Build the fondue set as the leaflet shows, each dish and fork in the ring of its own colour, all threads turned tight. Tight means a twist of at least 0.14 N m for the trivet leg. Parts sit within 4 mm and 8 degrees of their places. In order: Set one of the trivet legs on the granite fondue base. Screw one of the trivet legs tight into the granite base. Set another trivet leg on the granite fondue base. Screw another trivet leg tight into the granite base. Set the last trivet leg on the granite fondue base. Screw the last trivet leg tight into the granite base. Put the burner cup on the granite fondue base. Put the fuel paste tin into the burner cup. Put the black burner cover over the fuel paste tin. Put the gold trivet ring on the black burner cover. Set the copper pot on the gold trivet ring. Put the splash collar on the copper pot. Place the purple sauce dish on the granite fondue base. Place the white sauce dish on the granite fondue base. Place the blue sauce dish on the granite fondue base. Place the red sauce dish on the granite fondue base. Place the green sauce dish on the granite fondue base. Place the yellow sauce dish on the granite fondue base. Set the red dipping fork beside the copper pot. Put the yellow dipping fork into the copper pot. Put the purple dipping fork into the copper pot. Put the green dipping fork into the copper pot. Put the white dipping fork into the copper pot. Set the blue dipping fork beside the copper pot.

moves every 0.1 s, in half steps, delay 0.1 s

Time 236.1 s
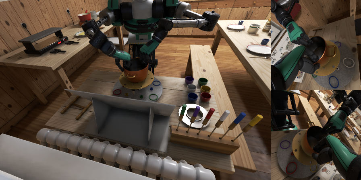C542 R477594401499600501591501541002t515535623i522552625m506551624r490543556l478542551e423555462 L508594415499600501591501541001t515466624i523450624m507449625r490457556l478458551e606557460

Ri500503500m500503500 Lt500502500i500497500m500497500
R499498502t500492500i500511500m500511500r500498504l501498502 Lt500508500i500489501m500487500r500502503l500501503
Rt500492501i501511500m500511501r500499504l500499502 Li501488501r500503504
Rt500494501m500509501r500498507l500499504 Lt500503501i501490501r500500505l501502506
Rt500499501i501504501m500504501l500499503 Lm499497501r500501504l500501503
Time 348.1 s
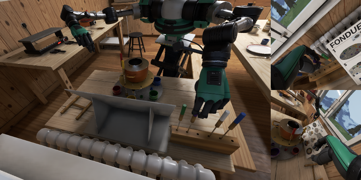C542 R431567414517597480562474426022t515528624i523565626m506565625r490541566l478539559e448547508 L543581314501600503526497596007t515465625i524445626m506442625r490460566l479461559e609540397

Lt500499500i499501500m500501500
Lt500497499m500501499r500500498l500500499
L500496500
L500482500t500495499i500503499m500503499r500500497l500499498
L498462499
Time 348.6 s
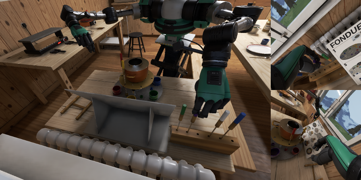C542 R432567414517597480562474426022t515528624i523565626m506565625r490541566l478539559e448547508 L543580314501600503526497596006t515464625i524445626m506442625r490460564l479461558e608540397

L498446499
L498438499
L500434500
L499432502
L495422507500502500500e483460508
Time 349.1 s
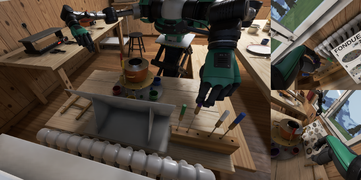C542 R432567414517597480562474426022t515528624i523565626m506565625r490541566l478539559e448547508 L542565314501600503527497596005t515464625i524446626m507443626r490460563l479460557e605534397

L489414519500504500500
L473418554500508500500
L457430587500510500500
L450440604498512499500
L449446610500516500500
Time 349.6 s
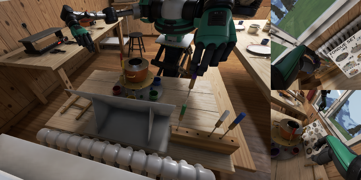C542 R431567414517597480562474426022t515528624i523565626m506565625r490541566l478539559e448547508 L536547326501600502532498595005t515464625i524446626m507443626r490460563l479460557e606527399

L447448612502518501500e512476508
L446448611502518501500e497472508
L445446612500518500500e489470509
L445450612501520498500e483474510
L445444612502522501500
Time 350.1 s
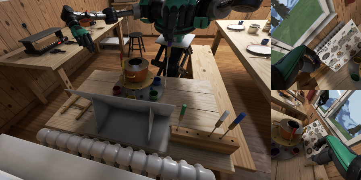C542 R431567414517597480562474426022t515528624i523565626m506565625r490541566l478539559e448547508 L521532358501600501548499588005t515464625i524446626m507443626r490460563l479460557e607519401

L446448611502522501500
L446448611500522500500
L446448611500522500500
L446446611500522500500e457462524
L447448609502522501500e455460527
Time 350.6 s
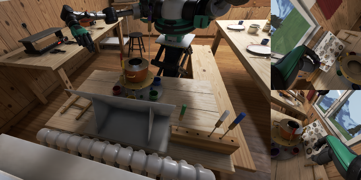C542 R431567414517597480562474426022t515528624i523565626m506565625r490541566l478539559e448547508 L507519386501600500565499576005t515464625i524446626m507443626r490460563l479460557e597512405

L447446609502522501500
L447450612502522501500
L446458614500520500500
L444472614500520500500
L446506611500520500500e455486530
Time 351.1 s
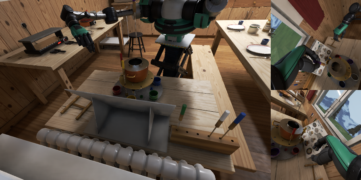C542 R432567414517597480562474426022t515528624i523565626m506565625r490541566l478539559e448547508 L493508415501600500578499563005t515464625i524446626m507443626r490460563l479460557e583504414

L453542601501520503500
L465582576501518503500
L479610549502518501500
L491626523502516501500e512552462
L499628509502514501500
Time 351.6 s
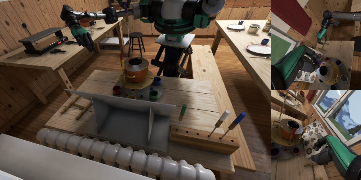C542 R431567414517597480562474426022t515528624i523565626m506565625r490541566l478539559e448547508 L485529433500600500587500549005t515464625i524446626m507443626r490460563l479460557e579511411

L501620503500512500500
L502604501500510500500
L502578501500508500500
L502552501
L502524501
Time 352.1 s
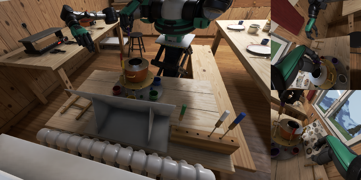C542 R431567414517597480562474426022t515528624i523565626m506565625r490541566l478539559e448547508 L485553433500600499591500542005t515464625i524446626m507443626r490460563l479460557e582522405

L500508500
hold
hold
hold
L504506498
L508512496497500501500
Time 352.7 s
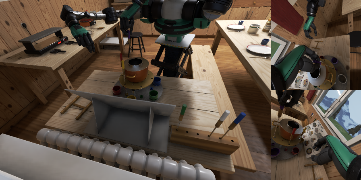C542 R431567414517597480562474426022t515528624i523565626m506565625r490541566l478539559e448547508 L485555433500600499591500542005t515464625i524446626m507443626r490460563l479460557e582523405

L508518496e511502495
L504520498e508504496
L501520498e505506496
L500516500
L502510501
